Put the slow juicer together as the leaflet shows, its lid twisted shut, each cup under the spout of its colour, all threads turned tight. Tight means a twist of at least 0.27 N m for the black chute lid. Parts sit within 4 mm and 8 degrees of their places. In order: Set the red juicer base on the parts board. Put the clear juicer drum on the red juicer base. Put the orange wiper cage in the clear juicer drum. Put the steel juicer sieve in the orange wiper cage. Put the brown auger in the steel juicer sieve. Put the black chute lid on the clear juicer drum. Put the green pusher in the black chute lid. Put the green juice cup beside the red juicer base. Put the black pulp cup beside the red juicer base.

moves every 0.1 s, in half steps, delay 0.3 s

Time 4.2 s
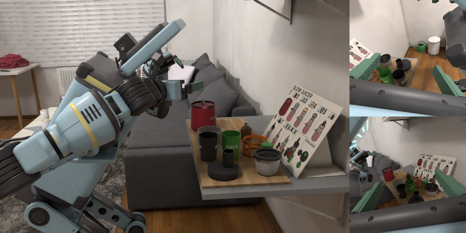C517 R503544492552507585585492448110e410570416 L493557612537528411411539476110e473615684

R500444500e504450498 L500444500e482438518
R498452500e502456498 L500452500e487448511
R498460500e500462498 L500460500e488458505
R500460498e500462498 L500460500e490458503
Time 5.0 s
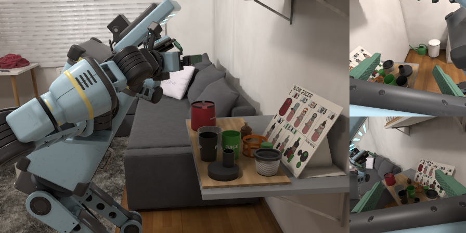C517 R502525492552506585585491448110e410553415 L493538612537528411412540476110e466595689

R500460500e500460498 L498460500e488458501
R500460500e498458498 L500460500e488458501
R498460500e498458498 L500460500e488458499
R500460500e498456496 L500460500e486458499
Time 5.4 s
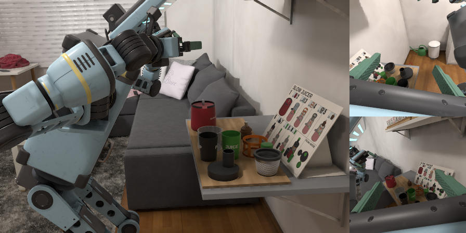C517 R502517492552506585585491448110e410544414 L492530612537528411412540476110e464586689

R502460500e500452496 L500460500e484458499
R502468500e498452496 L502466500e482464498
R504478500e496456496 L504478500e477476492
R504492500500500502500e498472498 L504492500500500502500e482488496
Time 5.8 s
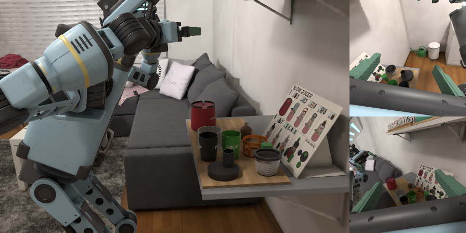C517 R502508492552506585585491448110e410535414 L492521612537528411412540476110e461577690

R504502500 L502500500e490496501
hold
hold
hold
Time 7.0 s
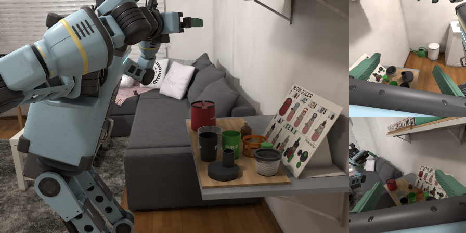C517 R503503492552507585585492449110e410526413 L493517612537528411411539476110e457571689

hold
hold
hold
hold
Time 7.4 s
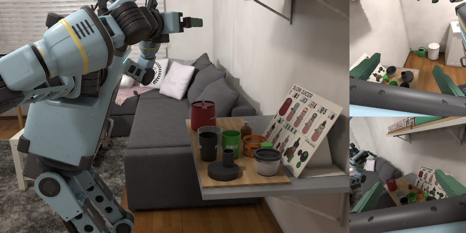C517 R503503492552506585585492449110e410526413 L493516612537528411411539476110e457571689

L501500504500498500470
L512500517502492502500
L525500534503482507500
L535500553504474509500
L541502565506468512500
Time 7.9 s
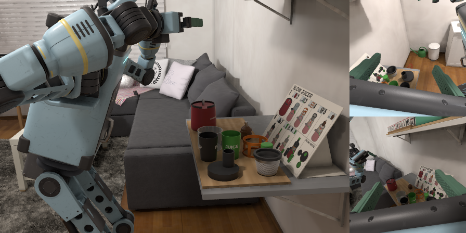C517 R503503492552506585585492449110e410526413 L493517613538529412412539475102e456571689

L544502569506466512500
L544504568506464512500
L543510565506464512500
L539516562503464513500
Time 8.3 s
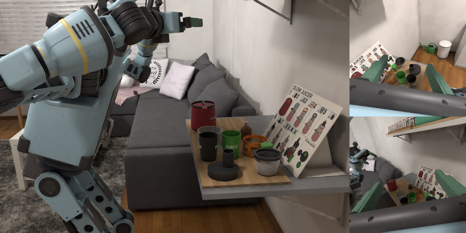C517 R503503492552506585585492449110e410526413 L501517625552535422415534459080e452568692

L534524557501464513500
L531534552501464513500
L528544547501464513500
L524550540501466513500
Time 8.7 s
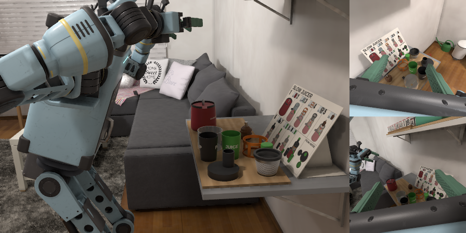C517 R503503492552506585585492449110e410526413 L510520639567542439426528438080e446565695

L521558535501464513500
L517564533499464512500
L516568530499464512500
L516568530499464512500
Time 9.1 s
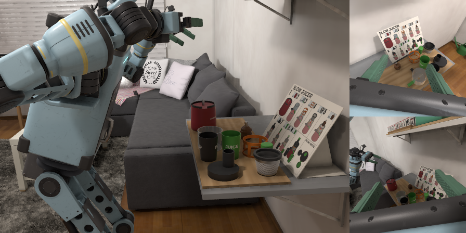C517 R503503492552506585585492449110e410526413 L516529649576549458442522421080e442568694

L516568530497466512500
L514570530495466511500e484536482
L512568529495464511500
L512568529497464512500
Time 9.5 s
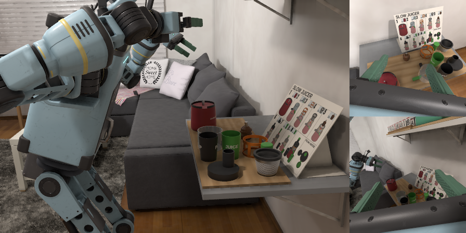C517 R503503492552506585585492449110e410526413 L519544655580556478464516408080e438575692

L514570530495464511500
L512570529493464511500
L512568529494466509500
L512566529494466509500
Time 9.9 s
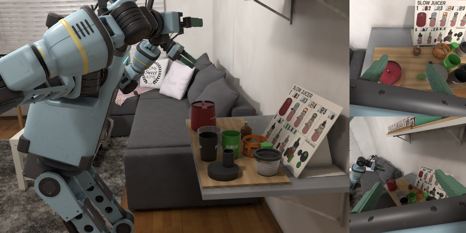C517 R503503492552506585585492449110e410526413 L522559662578562497487511401080e434581689

L512566529494464509500
L510566527494464509500
L510568527492464508500
L510566527492466508500
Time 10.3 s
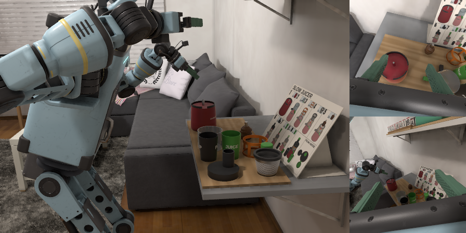C517 R503503492552506585585492449110e410526413 L525574668572568513513506401080e431586686

L508564527492466508500e505506495
L507558522492468506500e503496503
L506544518495476505500e502490509
L505532513497484503500e501484513
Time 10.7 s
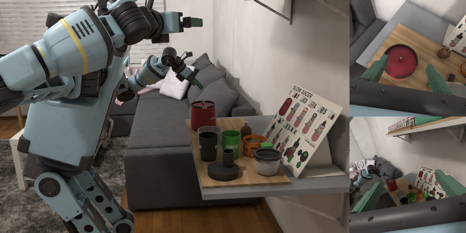C517 R503503492552506585585492449110e410526413 L527589674562573527538502408080e432590682

L503516507498492502500e500488510
Le499496504
L498500500500500500500
hold
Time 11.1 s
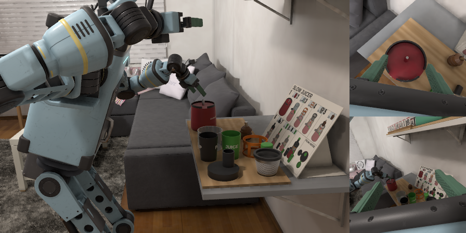C517 R503503492552506585585492449110e410526413 L528597678555576534553500415080e433588684

L504502501500500500460
L519520508500500500460
L531540517500500500460
L525552516
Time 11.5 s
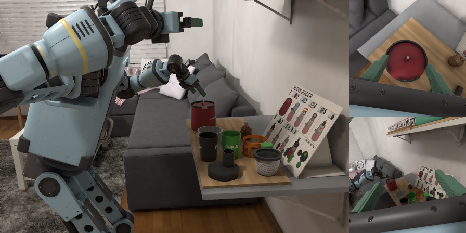C517 R503503492552506585585492449110e410526413 L528597678555576534553500415080e433587684

L512550509500500500460
L503532503500500500460
L502512500500500500460
L500502500500500500466
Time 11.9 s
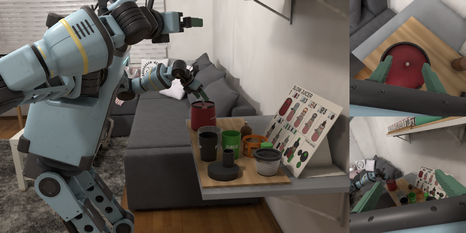C517 R503503492552507585585492449110e410526413 L533606680554577534553500415056e434589683

L500500500
hold
hold
hold
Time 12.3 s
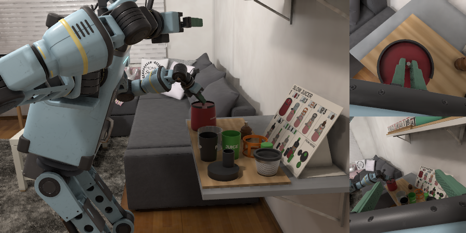C517 R503503492552506585585492449110e410526413 L534609681554577534553500415012e433590682

hold
hold
hold
L498498502
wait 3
L498474502
L500454498500502500500
L513450489502514498500
L528452476504524493500
L531450464502532490500
L532462460502534492500
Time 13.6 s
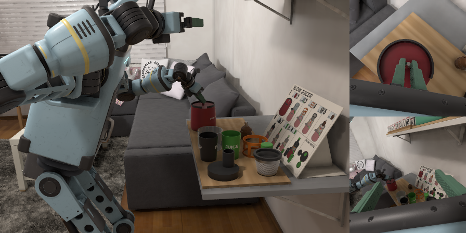C517 R504503493552507585585492449110e410526413 L533609681552579532552500415012e434590683

L533470462503534495500
L535478465504536493500
R497500497 L530476466501534494500
L528476469501530494500
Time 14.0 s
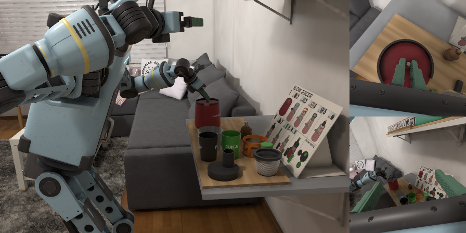C517 R504503493552507585585492449110e410526413 L540604674559578520533500406012e438586685

L517486477501520494500
L509494486501512494500
L502504492
L498504498
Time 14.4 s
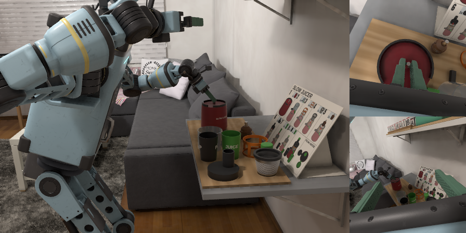C517 R504503493552507585585492449110e410526413 L547605667562578505508500400012e442585685

L496494499
hold
hold
hold
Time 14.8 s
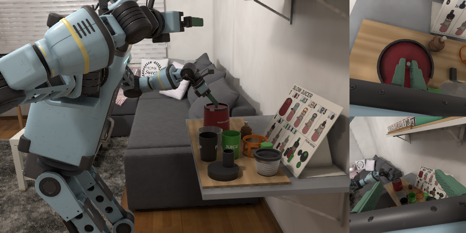C517 R504503493552507585585492449110e410526413 L549609666563577502503500400012e442586684

L500502498501500496532
L500500498
hold
hold
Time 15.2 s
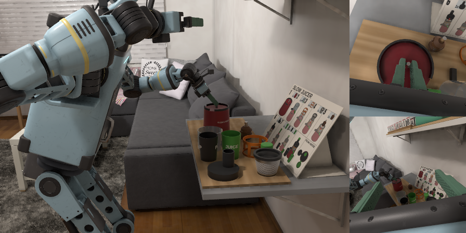C517 R504503493552507585585492449110e410526413 L549609666564577502503500400014e442586684

hold
hold
hold
hold
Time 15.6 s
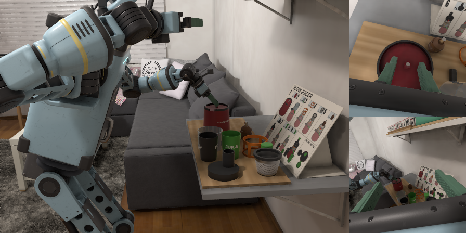C517 R503503492552507585585492449110e410526413 L549609666565576502503501400044e442586684

hold
L500476500
L497452495500502502500
L492444472499510506500
R500500500 L484456443500520510524
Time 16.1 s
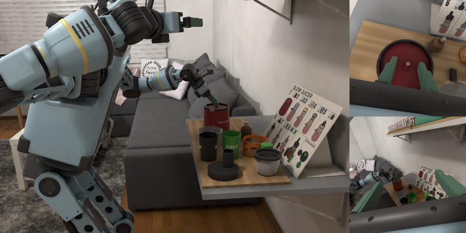C517 R503503492552507585585492449110e410526413 L549609665564577502503500400044e442587684

L480478426501526515500
L478500417502530517500
L478514417502530517500
L476520418502530517500
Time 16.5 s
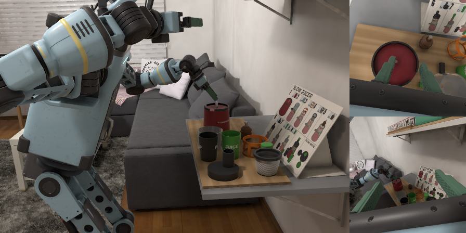C517 R503503492552506585585492449110e410526413 L547598657560580496493500400058e446583685

L475524420504530517500
L478526419504530517500
L477528421507530516500
L477530423507530516500
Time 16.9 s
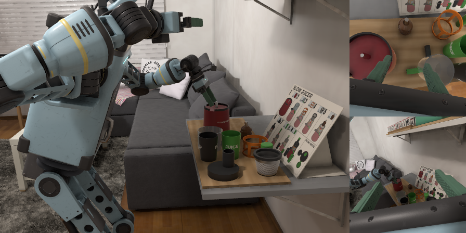C517 R503503492552507585585492449110e410526413 L542602640548587486471500404068e452583683

L480528428507528514500
L482524436508524512500
L484518451506518510500e524516468
L490514465503514507500
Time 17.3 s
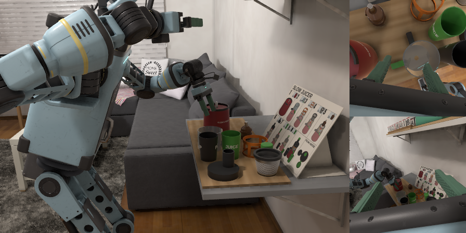C517 R503503492552507585585492449110e410526413 L537608623533593481450500413068e460586677

L494508482501508504500
hold
hold
hold
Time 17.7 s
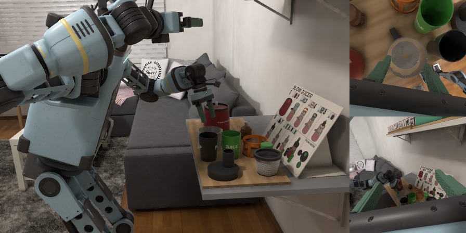C517 R503503492552506585585492449110e410526413 L534612613525595481440500420068e466589670

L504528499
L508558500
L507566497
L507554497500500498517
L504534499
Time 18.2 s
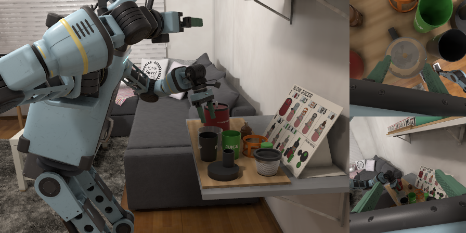C517 R503503492552506585585492449110e410526413 L534614613524595481439500420068e466590670

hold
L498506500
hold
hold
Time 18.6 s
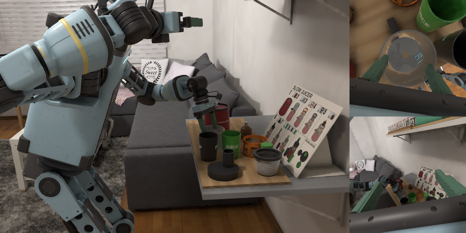C517 R503503492552506585585492449110e410526413 L536625612525595481439500421080e463593669

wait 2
L500502500500500500511
L500496500
L498476500
L498448500
L502416502500498498500
L502398502500494498500
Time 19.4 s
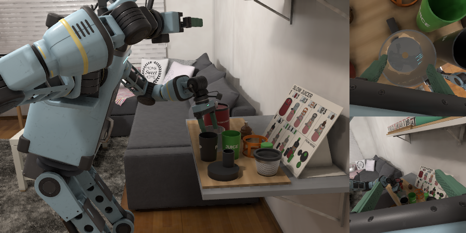C517 R503503492552507585585492449110e410526413 L536625612524595481439500421084e463593669

L504400509500482500500e540458511
L506418518500472500500e536446523
L509442525500466500500e524444528
L509462525500462500500e514448528
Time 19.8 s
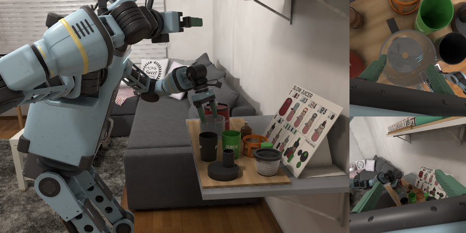C517 R503503492552506585585492449110e410526413 L535609613525595481441500420084e468588670

L507474524500460500500e510450527
L507478524500462500500e508460520
L507478524500464500500e507464516
L506478526500462500500e508468512
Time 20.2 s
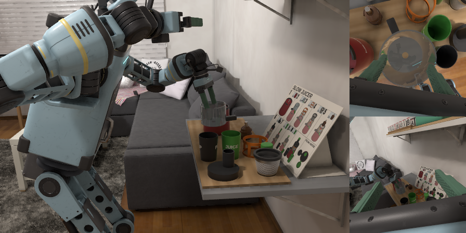C517 R503503492552506585585492449110e410526413 L537596617529595488462500407084e474577675

L506478526500462500500e508464512
L507478524500462500500e508466510
L507476524500462498500e510464510
L504480526502462500500e509460512
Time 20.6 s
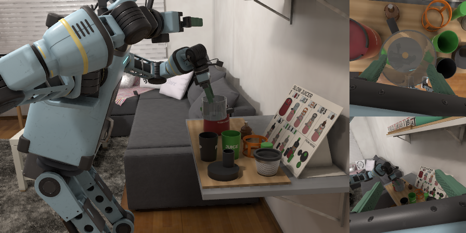C517 R503503492552506585585492449110e410526413 L539591622531595497490500401084e476569679

L506478526502462500500e508462510
L507474524500462498500e507462506
L505480524500462500500e506460508
L506482526500462500500e506456508
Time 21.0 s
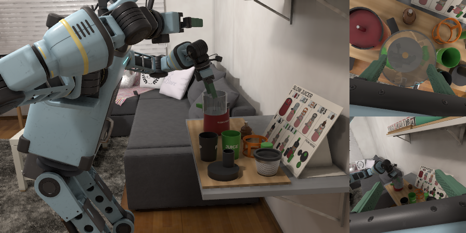C517 R503503492552507585585492449110e410526413 L540587628530595506519500402084e477561681

L506484528500462500500e505458507
L506484528500464500500e503466505
L506488528502464500500e503470503
L506492528502462500500e504474501
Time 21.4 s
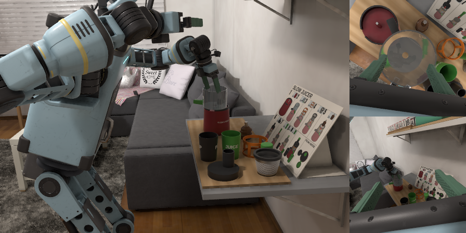C517 R503503492552506585585492449110e410526413 L541583633528595514546500411084e479552683

L505494530500462500500e502472502
L505496532500462500500e502478502
L505498532500462498500e502484500
L505500530500462500500e502482500
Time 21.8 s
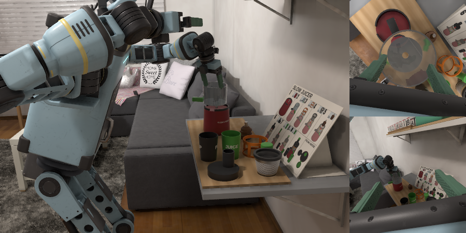C517 R503503492552506585585492449110e410526413 L543580639522595522569500428084e480545683

L507498530500462500500e505482497
L507498530502462500500e505482497
L505498530502462500500e505480497
L505498530500462500500e502486498
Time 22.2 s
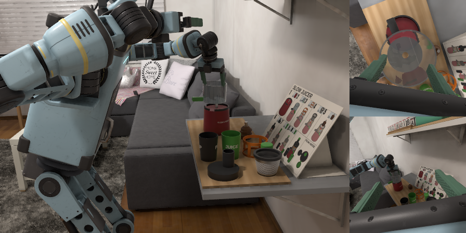C517 R503503492552506585585492449110e410526413 L544580646515595527587500450084e480541684

L505498530500462500500e502484498
L505500530502462500500e505482497
L505500530502464500500
L505498530500464500500e505490495
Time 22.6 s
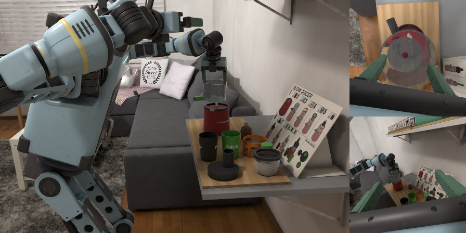C517 R503503492552506585585492449110e410526413 L545580653507595530597500477084e481538683

L505498530500462498500e503484497
L505500530500462498500e505488495
L504504528502464500500e508498494
L505506524500468500500
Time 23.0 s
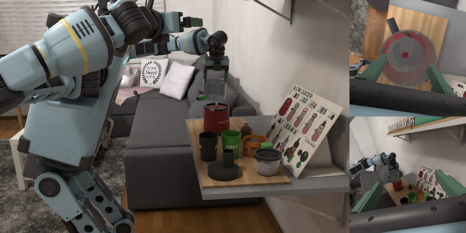C517 R503503492552506585585492449110e410526413 L546580659498595531600500505084e482535682

L505520515500480500500
L502528509500490500500
L500520502
L500506500502498500500
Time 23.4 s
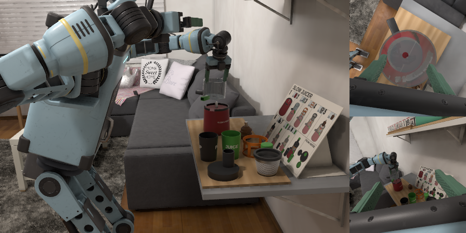C517 R503503492552506585585492449110e410526413 L547581665490595529595500532085e483534681

L500498500
hold
hold
hold
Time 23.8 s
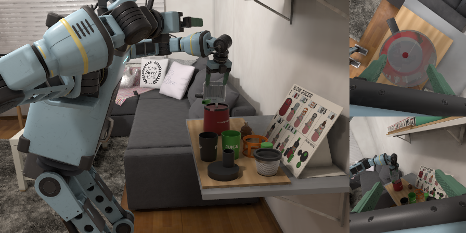C517 R503503492552506585585492449110e410526413 L548585666489595529593500536085e483535681

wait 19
L503498495498496498500
L506498491499492494500
L507498489502490492500
L507498489501492494500
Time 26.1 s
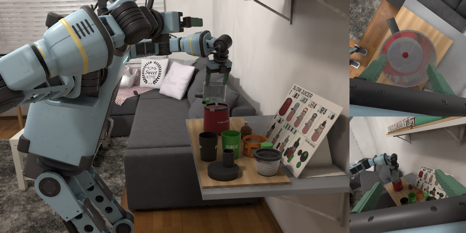C517 R503503492552506585585492449110e410526413 L548585666489595529593500536085e483535681

L504498493499496496500
hold
L500498500
hold
